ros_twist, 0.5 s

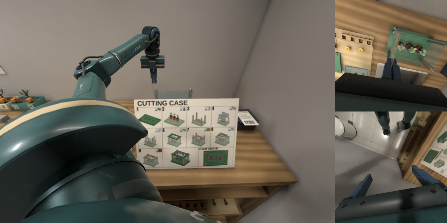R 329 -125 383, 0 0 -100, 0 100 0, 110. L 405 610 251, 0 0 -100, 81 -58 0, 2. Base. Head 53 38. Camera 82 69 540, 47 62 -62, 80 -61 0

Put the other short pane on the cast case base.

right_twist: {linear: {x: 0.000, y: 0.000, z: 0.000}, angular: {x: 0.00, y: 0.00, z: 0.00}}
right_gripper: {position: 0.110}
left_twist: {linear: {x: 0.001, y: 0.001, z: -0.015}, angular: {x: 0.00, y: 0.00, z: 0.00}}
left_gripper: {position: 0.000}
cmd_vel: {linear: {x: 0.000, y: 0.000}, angular: {z: 0.000}}
head: {pan: 0.00, tilt: 0.00}
